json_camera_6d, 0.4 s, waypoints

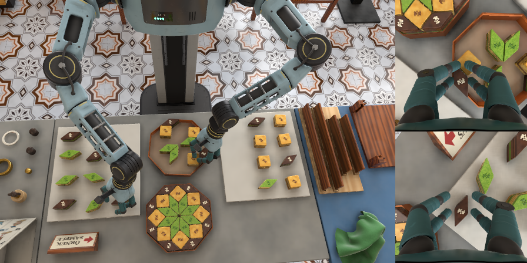R -267 233 968, -32 62 71, -71 -66 26, 37, tips 19 -27 131, 19 27 131, -19 27 131, -19 -27 131. L 11 86 1046, -33 62 72, -70 -67 25, 5, tips 19 13 128, 19 -8 127, -19 -21 131, -19 20 131. Base. Camera 1808, 6 -41 -91
{"right": {"position": [-0.267, 0.233, 0.968], "rotation": [-0.632, 0.421, -0.651, -0.705, -0.661, 0.257], "gripper": 0.037, "thumb": [0.019, -0.027, 0.131], "index": [0.019, 0.027, 0.131], "middle": [-0.019, 0.027, 0.131], "ring": [-0.019, -0.027, 0.131]}, "left": {"position": [0.011, 0.086, 1.046], "rotation": [-0.634, 0.419, -0.651, -0.701, -0.666, 0.254], "gripper": 0.005, "thumb": [0.019, 0.013, 0.128], "index": [0.019, -0.008, 0.127], "middle": [-0.019, -0.021, 0.131], "ring": [-0.019, 0.020, 0.131]}, "base": [0.000, 0.000, 0.000]}

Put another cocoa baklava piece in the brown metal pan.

{"right": {"position": [-0.268, 0.238, 0.976], "rotation": [-0.632, 0.420, -0.651, -0.705, -0.660, 0.258], "gripper": 0.015, "thumb": [0.019, -0.015, 0.131], "index": [0.019, 0.015, 0.131], "middle": [-0.019, 0.015, 0.131], "ring": [-0.019, -0.015, 0.131]}, "left": {"position": [0.011, 0.092, 1.059], "rotation": [-0.633, 0.419, -0.651, -0.702, -0.665, 0.255], "gripper": 0.014, "thumb": [0.019, 0.019, 0.130], "index": [0.019, -0.017, 0.129], "middle": [-0.019, -0.016, 0.129], "ring": [-0.019, 0.016, 0.129]}, "base": [0.000, 0.000, 0.000]}
